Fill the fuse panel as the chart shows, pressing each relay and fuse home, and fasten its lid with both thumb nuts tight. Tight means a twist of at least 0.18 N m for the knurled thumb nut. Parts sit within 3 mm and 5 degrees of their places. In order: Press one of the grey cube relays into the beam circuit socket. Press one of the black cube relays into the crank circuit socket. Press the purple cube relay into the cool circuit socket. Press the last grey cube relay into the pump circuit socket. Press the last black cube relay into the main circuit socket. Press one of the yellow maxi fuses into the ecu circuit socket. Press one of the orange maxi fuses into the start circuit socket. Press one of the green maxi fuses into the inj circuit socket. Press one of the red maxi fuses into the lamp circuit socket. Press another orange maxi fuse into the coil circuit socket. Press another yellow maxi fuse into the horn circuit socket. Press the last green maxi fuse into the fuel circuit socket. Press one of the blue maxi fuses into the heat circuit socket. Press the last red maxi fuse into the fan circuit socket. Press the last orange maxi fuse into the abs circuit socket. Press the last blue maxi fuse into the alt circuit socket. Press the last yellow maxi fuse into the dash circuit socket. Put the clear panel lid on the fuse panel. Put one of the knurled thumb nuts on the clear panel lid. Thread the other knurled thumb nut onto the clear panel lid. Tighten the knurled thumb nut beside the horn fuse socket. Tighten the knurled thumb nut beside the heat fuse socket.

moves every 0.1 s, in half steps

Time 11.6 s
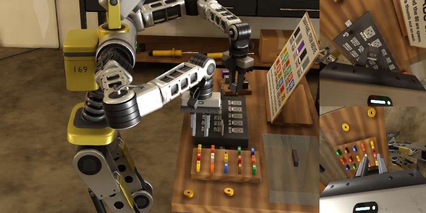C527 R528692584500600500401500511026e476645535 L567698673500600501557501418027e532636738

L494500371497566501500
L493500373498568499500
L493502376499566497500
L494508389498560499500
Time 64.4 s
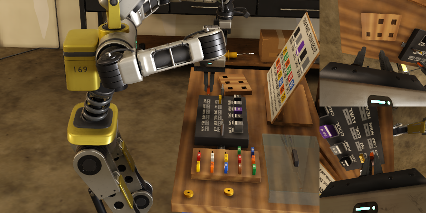C527 R544705687500600499401500511008e536633616 L564687749500600500489500401039e500638782

R506536528
R504536508
R503522499
hold
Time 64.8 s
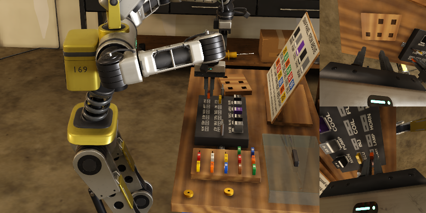C527 R544711689500600500401500511008e537637620 L564687749500600500489500401039e500638782

hold
hold
R500504500
R500508500
R500512500
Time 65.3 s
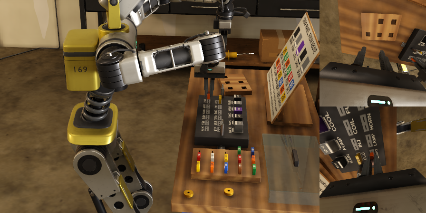C527 R544712689500600500401500511008e537637620 L564687749500600500489500401039e500638782

R500512500
R498512499
R500510500
R500514500
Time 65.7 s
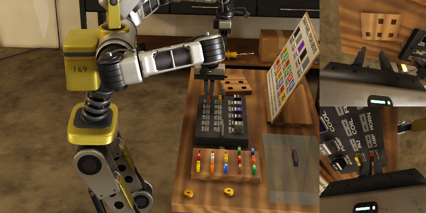C527 R544714689501600500401501511008e537638620 L564687749500600500489500401039e500638782

R500516500
R500516500
R500520500
R500524500
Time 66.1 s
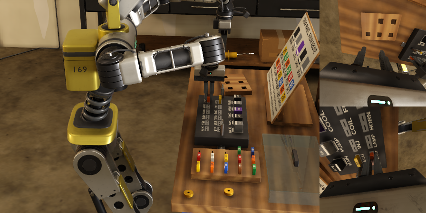C527 R544716689501600500401501511008e537639620 L563687748500600500489500401039e500638782

R500524500
hold
hold
R500510500
R500502500499500502514
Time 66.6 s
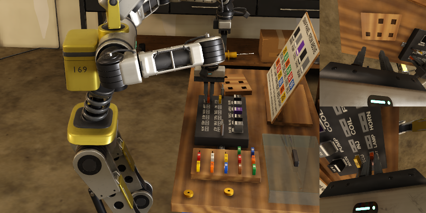C527 R544716689501600500401501511008e537640620 L563687748500600500489500401039e500638782

R500500500
hold
hold
R500496500
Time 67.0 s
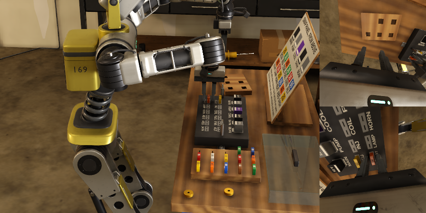C527 R544716689500600499401500511022e537640621 L564687749500600500489500401039e500638782

R500484500
R499466497
R503438488
R506422473500500500504
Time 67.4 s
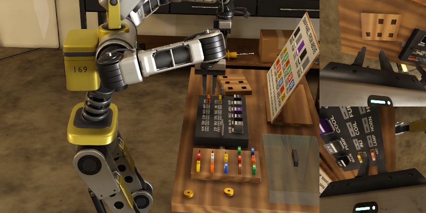C527 R545706687500600500401500511022e537636619 L564687749500600500489500401039e500638782

R512434441
R516458410
R522480387
R524494377
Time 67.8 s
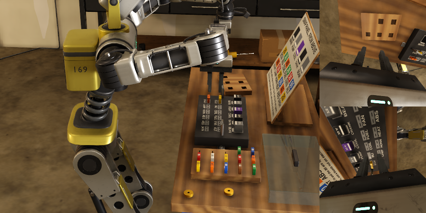C527 R549698667500600500401500511026e536630601 L564687749500600500489500401039e500638782

R526502373e473494384
R526502373
R524500372
R524500372
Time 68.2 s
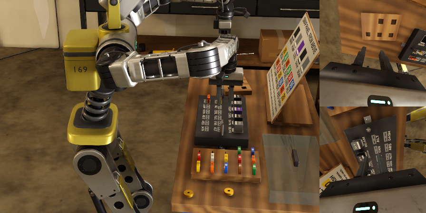C527 R554698640500600500401500511026e529630577 L564687749500600500489500401039e500638782

R526500373
R525502375
R525506375e441514425
R523516381e445516438
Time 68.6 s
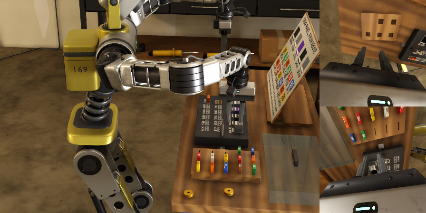C527 R559699613500600500401500511026e517634558 L564687749500600500489500401039e500638782

R519538409e464522460
R511560440
R507556471
R502542489
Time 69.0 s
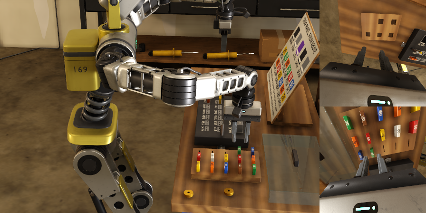C527 R561710602499600500401499511026e511639552 L564687749500600500489500401039e500638782

R500522500
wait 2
R500500500
R500502500
R500508500
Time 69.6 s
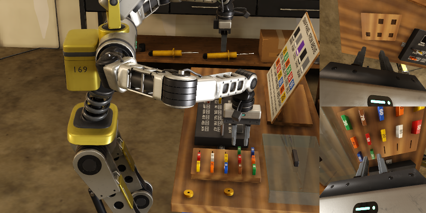C527 R561712602500600500401500511026e512640552 L564687749500600500489500401039e500638782

R500516500
R500526500
R502534501
R500530500
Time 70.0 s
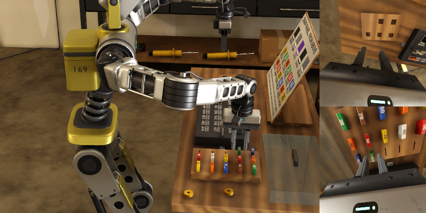C527 R561717602500600500401500511026e513642553 L564687749500600500489500401039e500638782

R500520500
R500510500
hold
hold
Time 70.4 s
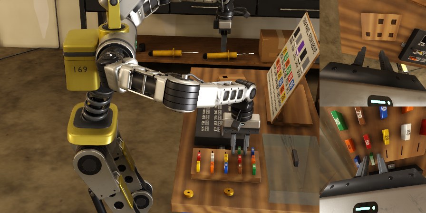C527 R561720602500600500401500511026e513644553 L564687749500600500489500401039e500638782

R500500500501500498474
hold
hold
hold
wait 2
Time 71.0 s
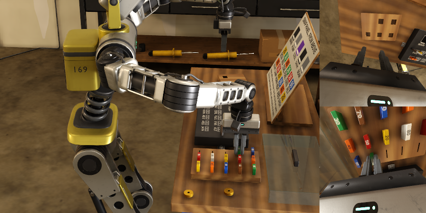C527 R561720602500600500401500511008e513644552 L564687749500600500489500401039e500638782

R500482500
R501462503
R499436509
R496424524e502466508
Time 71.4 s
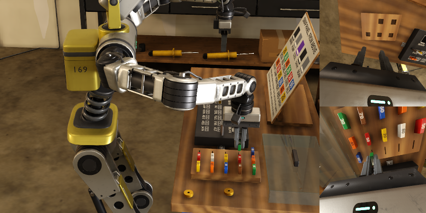C527 R561712603501600500401500511008e512641552 L564687749500600500489500401039e500638782

R494438556e521466526
R491464590499500502500e543474547
R489486615e559480567
R487496628e563486580
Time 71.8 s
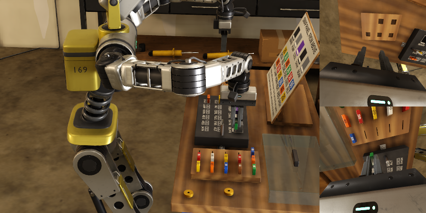C527 R560703620500600499401500511008e520635561 L564687749500600500489500401039e500638782

R487500633e560490590
R488502631e555492598
R487502633
R486500630
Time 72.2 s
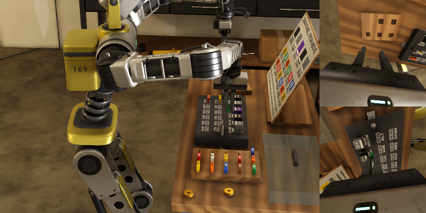C527 R557703645500600499401500511008e532633583 L564687749500600500489500401039e500638782

R486500627
R487502621
R491514597
R493528565
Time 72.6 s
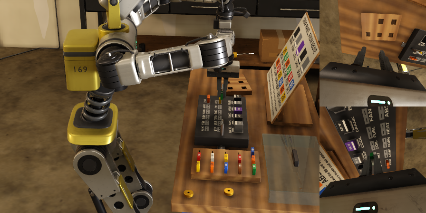C527 R554704673500600499401500511008e537635605 L564687749500600500489500401039e500638782

R498536532
R501536510
R501524498
hold
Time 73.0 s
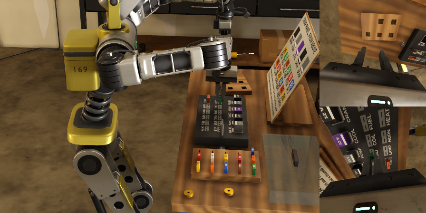C527 R554711677500600500401500511008e538639609 L564687749500600500489500401039e500638782

hold
R500498500
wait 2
R500502500
R500506500
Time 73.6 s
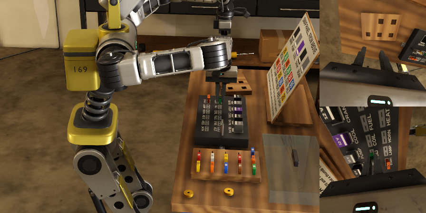C527 R554711677500600500401500511008e538639609 L564687749500600500489500401039e500638782

R500510500
R500510500
R500512500
R500512500
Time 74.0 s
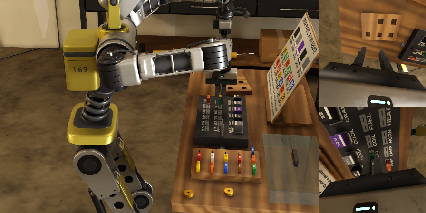C527 R554713677500600500401500511008e538640609 L564687749500600500489500401039e500638782

R500512500
R500516500
R500518500
R500518500
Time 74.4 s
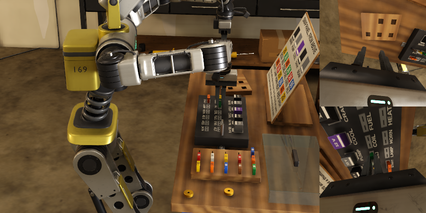C527 R554714677500600500401500511008e538641610 L563687748500600500489500401039e500638782

R500522500
R500524500
R500522500
hold
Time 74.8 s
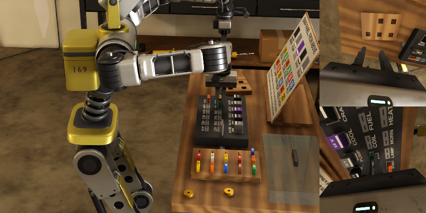C527 R554716677500600500401500511008e538642610 L563687748500600500489500401039e500638782

hold
R500510500
R500502500499500502514
R500500500
hold
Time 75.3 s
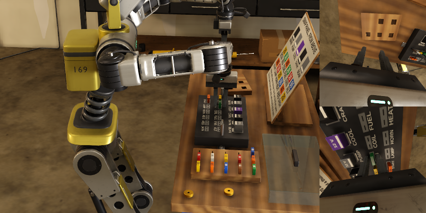C527 R554716677500600500401500511022e538642610 L564687749500600500489500401039e500638782

hold
R500496500
R500484500e498486499
R499470497e496474495
